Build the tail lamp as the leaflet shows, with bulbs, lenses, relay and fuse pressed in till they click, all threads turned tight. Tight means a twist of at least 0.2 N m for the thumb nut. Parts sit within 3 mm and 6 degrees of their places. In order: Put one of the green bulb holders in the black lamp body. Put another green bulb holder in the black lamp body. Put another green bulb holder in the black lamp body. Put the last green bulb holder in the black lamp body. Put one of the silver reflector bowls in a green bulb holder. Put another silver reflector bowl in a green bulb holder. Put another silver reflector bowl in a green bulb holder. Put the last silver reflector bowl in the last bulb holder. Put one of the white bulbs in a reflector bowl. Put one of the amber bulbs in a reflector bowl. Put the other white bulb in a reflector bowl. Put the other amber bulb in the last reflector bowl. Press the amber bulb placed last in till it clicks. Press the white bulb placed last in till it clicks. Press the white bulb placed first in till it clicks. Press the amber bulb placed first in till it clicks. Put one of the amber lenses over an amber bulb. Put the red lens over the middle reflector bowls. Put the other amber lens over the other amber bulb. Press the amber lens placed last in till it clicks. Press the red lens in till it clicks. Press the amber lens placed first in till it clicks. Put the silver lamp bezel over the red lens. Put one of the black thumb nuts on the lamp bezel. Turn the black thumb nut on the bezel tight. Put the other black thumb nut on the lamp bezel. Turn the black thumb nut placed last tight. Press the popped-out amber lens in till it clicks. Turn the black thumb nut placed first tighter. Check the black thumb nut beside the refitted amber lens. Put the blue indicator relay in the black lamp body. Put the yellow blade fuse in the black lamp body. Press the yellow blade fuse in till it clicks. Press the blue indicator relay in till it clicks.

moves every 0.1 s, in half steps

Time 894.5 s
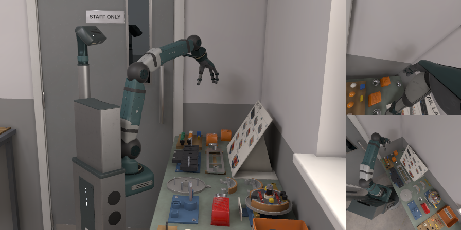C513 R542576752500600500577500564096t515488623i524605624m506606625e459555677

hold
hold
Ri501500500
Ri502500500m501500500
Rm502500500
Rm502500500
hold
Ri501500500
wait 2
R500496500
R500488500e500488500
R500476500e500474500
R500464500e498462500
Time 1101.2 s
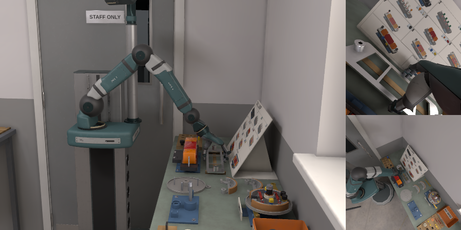C513 R548656681500600498600500492076t515501624i524591625m506592625e463535687

Rt500499500i500499500m500495500
Rt500501500i500499500m500500499
Rt501511501i500495501m500496500
Rt501523500i499489500m500492499
Rt501530499i499486500m500487499
Ri499485500
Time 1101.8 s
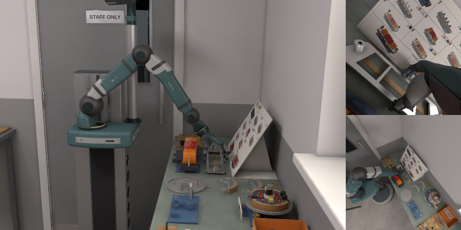C513 R548656681500600498600500492073t515502625i524590625m507590625e463535687

R500492500t501528498m499487499
R500478500
R498456500
R496432499
R490416500
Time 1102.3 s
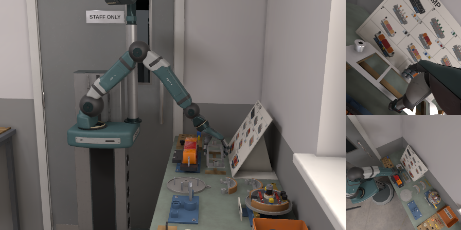C513 R548648681500600498600500492072t515503625i524590626m506590625e459531688

R482416501
R467432503
R446456505
R424474507
R407480509
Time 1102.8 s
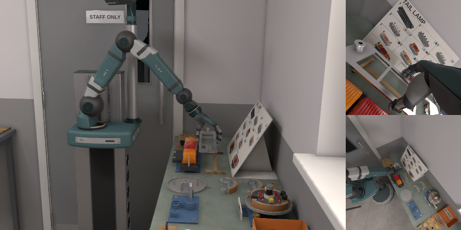C513 R537633682500600498600500492072t515503625i524590626m506590625e443520689

R406488506
R418502506500500502500
R444518505
R473528504
R492524501
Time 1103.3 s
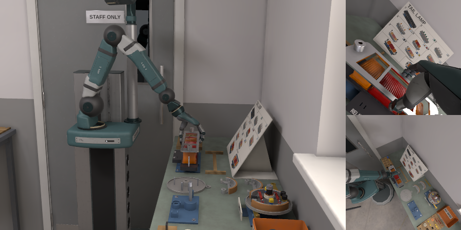C513 R519634684500600497600500492072t515503625i524590626m506590625e433515691

R498512500
hold
hold
R500506500
R502510500
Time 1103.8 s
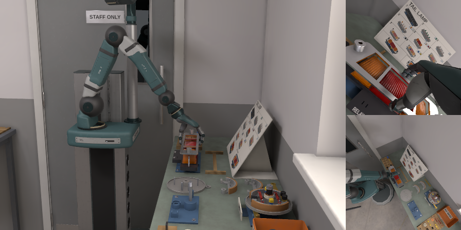C513 R519636684499600497600500492072t515503625i524590626m506590625e434516690

R500512500
R500508500
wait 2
R500500500
hold
R500502500
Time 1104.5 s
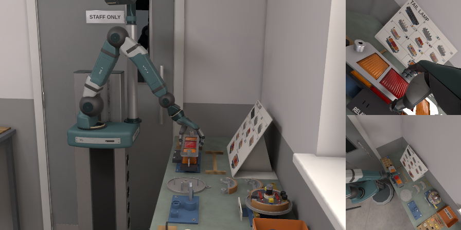C513 R519639684499600497600501492072t515503625i524590626m506590625e436517690

R500512500
R500526500
R500538500
R498542500
R498536500
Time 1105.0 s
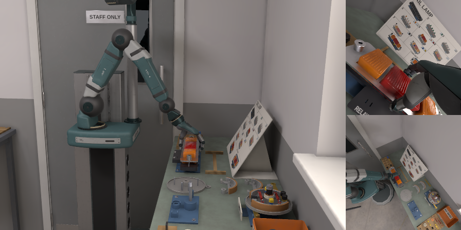C513 R519646684499600497600501492072t515503625i524590626m506590625e442519689

R498524500
R500512500
hold
hold
hold
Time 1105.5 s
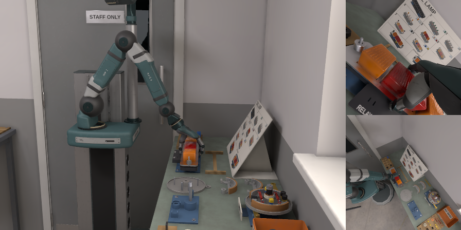C513 R519649684499600497600501492072t515503625i524590626m506590625e445521689

Rt501514500i499492500m500493499
Rt501500500i500499500m500499500
Rt500498500i500502500m500502500
Rt500496500i500504500m500504500
Rt500492500i500509500m500510500
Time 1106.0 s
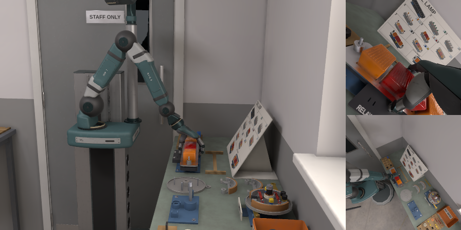C513 R519649684499600497600500492079t515499625i524593626m506593625e445521689

Ri500509500
Rt500496500i500505500m500506500
Rm500501500
R500492500
R500480500
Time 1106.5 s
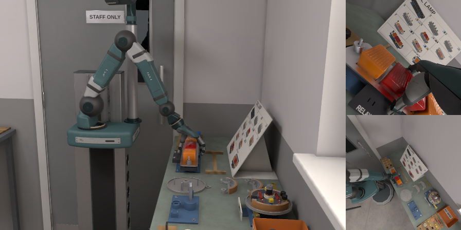C513 R519648684499600497600501492092t515493625i524600626m506601625e444521689

R500460500
R502442498498498500500
R513432492494494499500
R530430481486486500500
R541442474482480499500
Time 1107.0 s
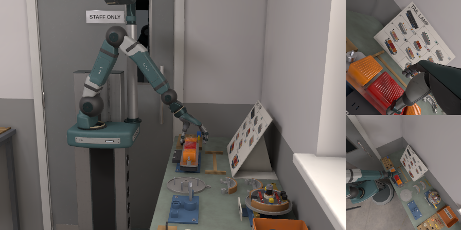C513 R523633681500600491600500499092t515493625i524600626m506600625e435516690

R545460473480478499500
R536476478484482499500
R525486484488488500500
R514492490494494499500
R505496495
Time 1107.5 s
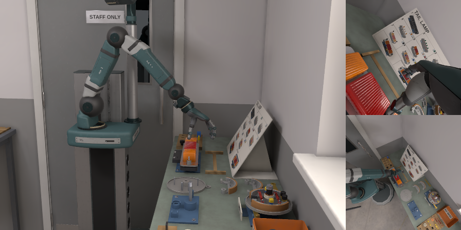C513 R531628676502598480599500511092t515493625i524600626m506600625e436517689

hold
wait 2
B504500500
B515500500
B531500500
B546500500
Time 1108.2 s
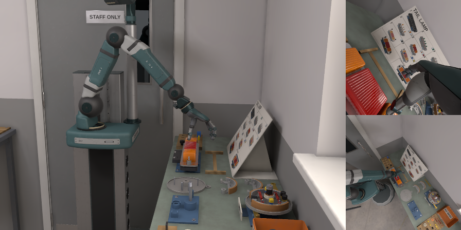C513 R530627671503598480599500511092t515493625i524600626m506600625e435517683

B554500500
B555500501
B550500501
B541500500
B525500500
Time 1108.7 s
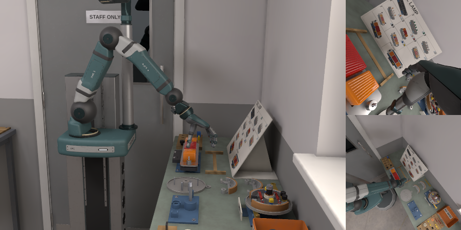C513 R528628644503598481599499511092t515493625i524600626m506600625e433517657

B509500502
B500500509
B498500520
R500500498 B500500532
R500500500500498500500 B500500544
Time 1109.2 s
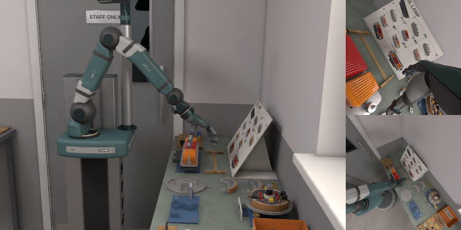C513 R529628648504598481599499516092t515493625i524600626m506600625e434517657

B500500554
B500500563
B500500570
B500500575
R500500502 B500500579
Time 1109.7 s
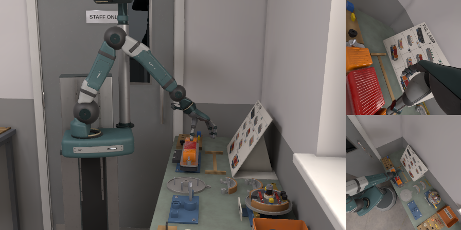C513 R532628679508598482592500539092t515493625i524600626m506600625e437517665

B500500581
B500500582
B500500579
B500500575
B500500569
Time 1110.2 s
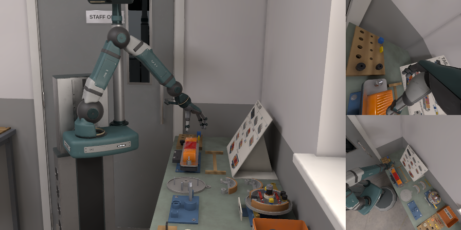C513 R525628716513598485577500563092t515493625i524600626m506600625e439517676

B500500562
B500500553
R500500498 B500500542
B500500531
B500500519
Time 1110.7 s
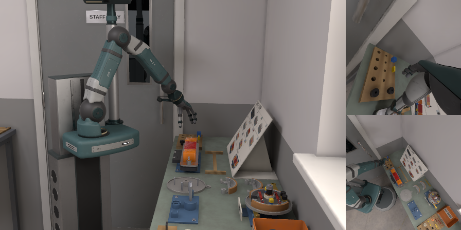C513 R516628738515598487565500576092t515493625i524600626m506600625e438517682

R500498500500500500500 B500500508
R500498498
hold
hold
hold
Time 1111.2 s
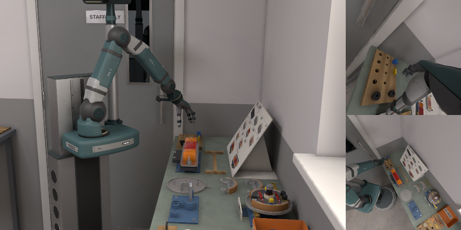C513 R515627739516598487564500577092t515493625i524600626m506600625e438517683

R502492500t500506500i500494500m500493500
R506488499498498498500t500511500i500489500m500488500
R514508498497494495500i500489500m500488500
R520538499495492495500t500509500i500490500m500488500
R520564499495494495500t500509500i500489500m500488500
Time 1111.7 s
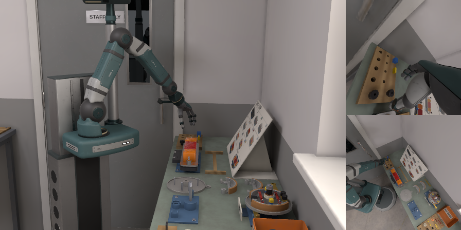C513 R518631739519597485561500580065t515506625i524586626m506585626e440518684

R514570500497494495500t500510500i500490500m500488500
R506558499t500509500i500489500m500489500
R502540498t500508500i500495500m500495500
R500520498t500509500i500494500m500496500
R500506500t501503499i500496499m500496499
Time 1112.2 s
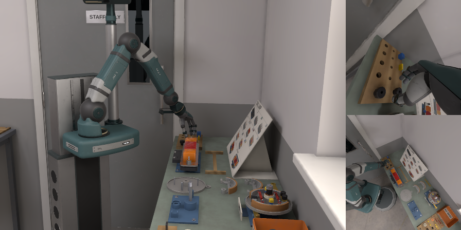C513 R520643739521597484559500581040t515519625i524574626m506573626e448523689

Rt501516496i499488498m500490497
Rt500505499i500497499m500498499
R500498500t500500501i500502501m500502501
R502488498502504502500i501505501
R507480497503508505500t500496501
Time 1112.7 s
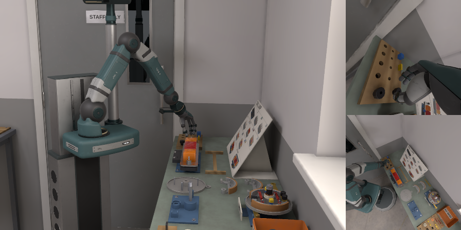C513 R520641739519597485561500579034t515522625i524571626m506571625e448523689

R513482496509516508500
R517490493512524510500
R522496491514530513500
R522500491514530514500
R522502491514530513500
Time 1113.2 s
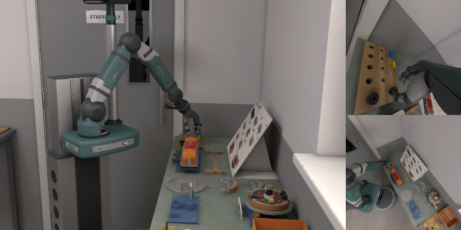C513 R524640738506600493577500563035t515522625i524572625m506571625e449523688

R522504491514530513500
R517508493511524508500
R511514494507516505500
R505532497
R502546498
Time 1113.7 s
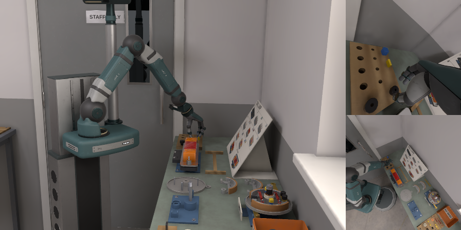C513 R527645737500600500586500551035t515522625i524572625m506571625e453526688

R500548498500500500500
R500538500
R498522500
hold
hold
hold
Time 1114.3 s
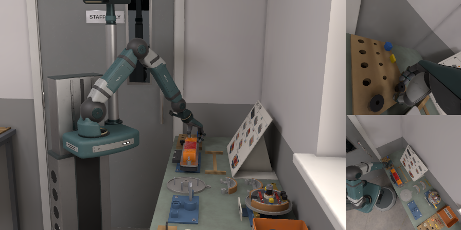C513 R527651736500600500586500551035t515522625i524572625m506571625e458529691

Rt500507500i500495500m500495500
hold
Ri500495500m500495500
Rt500505500i500495500m500495500
Rt500505500i500495500m500495500
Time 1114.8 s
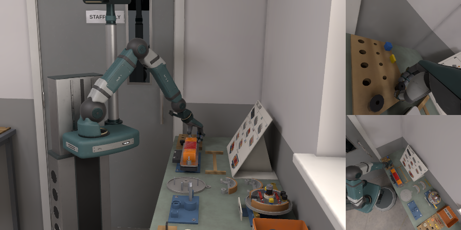C513 R527651737500600500586500551022t515529625i524565626m506565626e457529691

Rt500502500i500495500m500495500
Rt500502499i500499499m500498499
Rt500507498i499498499m500497498
Rt501512497i499497499m500496498
Rt501512497i499495499
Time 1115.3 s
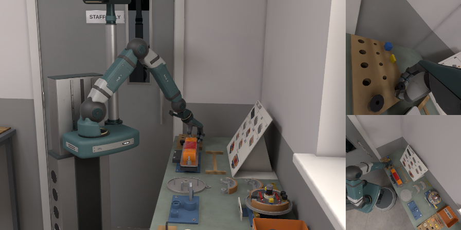C513 R527651737500600500586500551019t516530625i524564625m506564625e457529691

R500492498m500495498
R500482498
R497466493
R493452483500502500500
R487442467500506500500
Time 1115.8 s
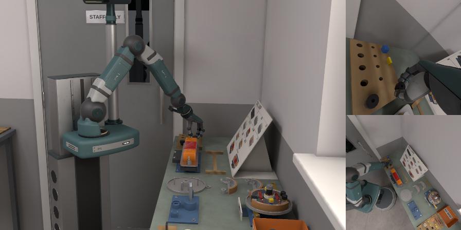C513 R527643734500600500587500550019t516530624i524564625m506564625e454526688

R482438450500508500500
R481444444500508500500
R483456446500508500500
R487476457500508502500
R493494470
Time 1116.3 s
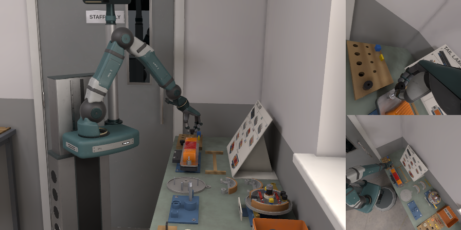C513 R522633722500600500590500543019t516530624i524564625m506564625e442517679

R497506483
R499504492
R501502496500500500500
hold
R500500500
R500502500
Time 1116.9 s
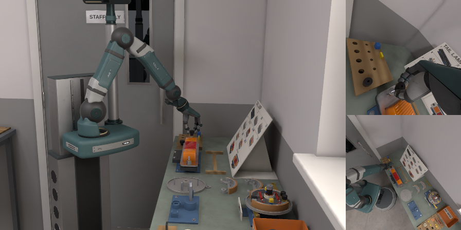C513 R522633720500600500590500543019t516530624i524564625m506564625e442517678

R498510500
R498514498502502500500
R500514498
R500510500
Rt499510497
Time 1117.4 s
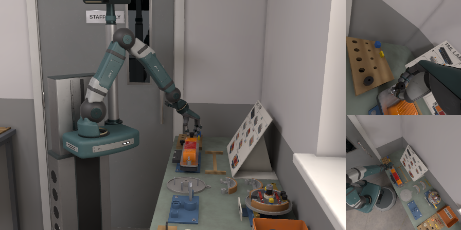C513 R522636720500600500591500542019t516530624i524564625m506564625e444518679

hold
hold
R500504498
R500510498
R500512500
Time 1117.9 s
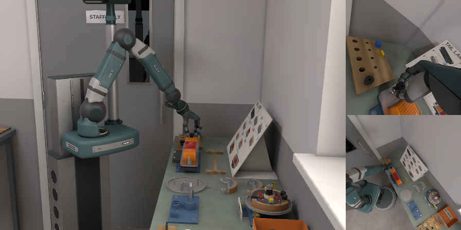C513 R522637720500600500591500542019t515530624i524564625m506564625e445519679

R500510500
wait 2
Rt500508498i499496499m500496499
Rt500503500i500499500m500499500
Rt500499500i500501500m500501500
Rt500497500i500503500m500503500
Rt500495500i500505500m500505500
Rt500487500i500515500m500514500
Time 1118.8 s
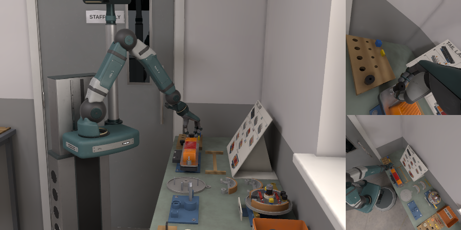C513 R522639720500600500591500542025t515527625i524566625m506566625e446519680

Rt500489500i500512500m500511500
Ri500508500
Rt500498500
hold
hold
R505498497
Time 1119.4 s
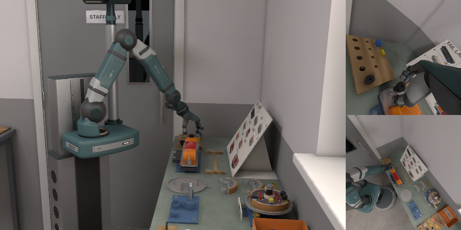C513 R522639720500600500591500542046t515516625i524578626m506577625e446519680

R511496494500502500500
R517494493
R519494495
R513496508500498500500
R502498523500496500500
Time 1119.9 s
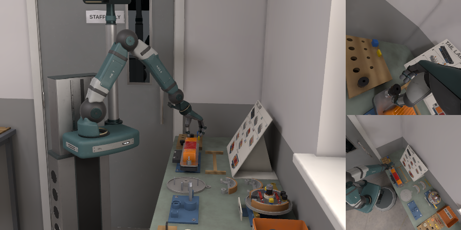C513 R525638720499600500591501542047t514516625i524578626m506577625e447520680

R498500534500492500500
R502500539500492500500
R517500533t503504499
R531500523t503506499
R538500504500502498500t501508499
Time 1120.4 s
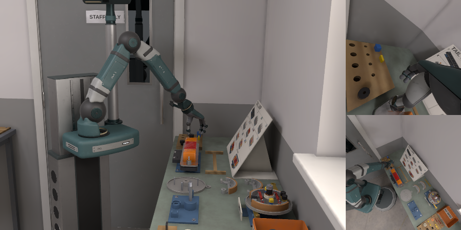C513 R529638728499600500589501545051t519512624i524578626m506577625e449522683

R535500486500506498500t498509499
R521498469500508498500t494508499
R504500462500506500500t490504500
R483502467500504500500t490499500
R469502477t492494501
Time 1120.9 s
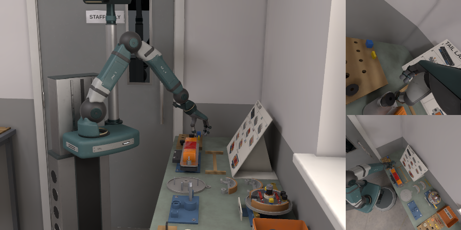C513 R531637721500600500591500540035t513527622i524578626m506577625e450522681

R463502494500498500500t496490502
R463502512500494500500t500487502
R475502530500492500500t505487502
R489502541500492500500t510491502
R512502535500494500500t512498501
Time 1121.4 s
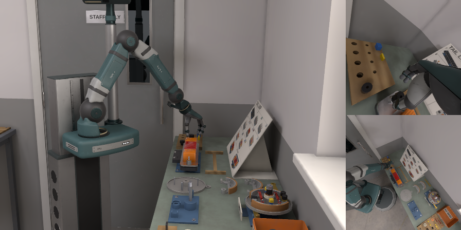C513 R525638726500600500589500546055t510508625i524578626m506577625e448520682

R529502523500498500500t510504501
R536500504500504500500t506507500
R535500484500506500500t502509500
R523500469500508500500t498510499
R507500461500508500500t494509499
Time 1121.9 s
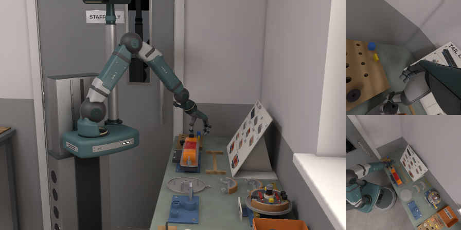C513 R533638725499600500591501541044t531518624i524578626m506577625e452523683

R488502463t488506500
R470502475t487497501
R458504495498496500500t486490501
R457504513498492500500t488483502
R467504529500492500500t495478503
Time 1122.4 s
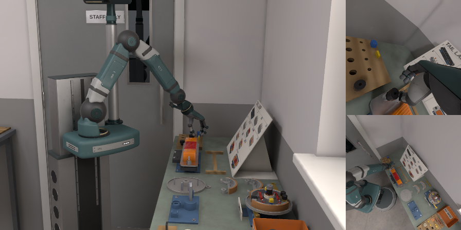C513 R527637722500600500590500543033t503530621i524578626m506577625e448520680

R483504540500492502500t502476503
R504506537500494502500t512480503
R524506528t520491503
R535506508502504498500t519503503
R538504490502508498500t515511501
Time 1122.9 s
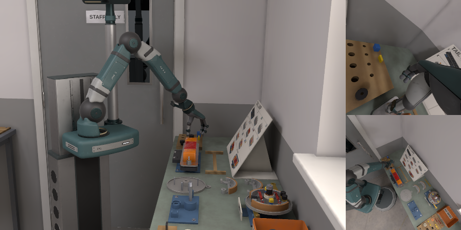C513 R530638727499600500589501545066t520497624i524578626m506577625e450522683

R527502472502508498500t506516500
R511502461500508498500t499520500
R492502464t493521500
R476502476t485518501
R469504493500496498500t479514501
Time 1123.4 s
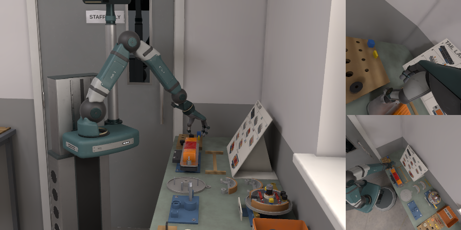C513 R529638721500600500592500540043t542519622i524578626m506577625e450521681

R468504511498492500500t475509502
R477502527498490500500t474504502
R492502537498490500500t476502501
R512504535500492500500t480501499
R528504525t478502498
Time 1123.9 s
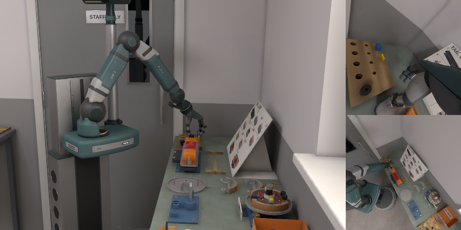C513 R527638727499600500589501545044t519519624i524578626m506577625e449521682

R536502506500500498500t480503497
R533502487500504498500t480503497
R517502468500506500500t484498498
R502500464500506500500t502495501
R485498471500504500500t512494503
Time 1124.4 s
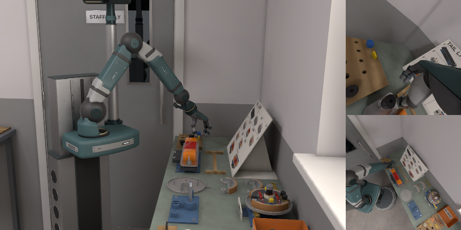C513 R532638722500600500591500541042t503520623i524578626m506577625e452523682

R473500479t514495502
R466500496500498500500
R465500514500494500500t508498501
R474496534500492500500t509498501
R485492544500490500500t510501501
